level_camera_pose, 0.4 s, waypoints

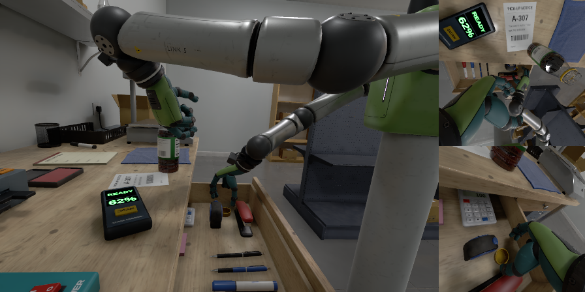R 32 318 631, -3 100 -5, -75 2 67, 66, tips 15 6 125, 24 87 125, 6 87 125, -10 40 66, -22 39 60. L -67 29 496, 62 13 77, 7 -99 10, 58, tips 15 -11 124, 24 -83 126, 6 -83 126, -10 -40 66, -22 -39 60. Camera 376, 1 21 98, 100 -6 0
R508580408497600495425502567066t500500500i500500500m500500500r500500500l500500500 L483507374562513577507401510058t500500500i500500500m500500500r500500500l500500500

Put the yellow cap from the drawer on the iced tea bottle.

R508591408497600495425501567066i501500500r500500499l501500499 Ll501500499
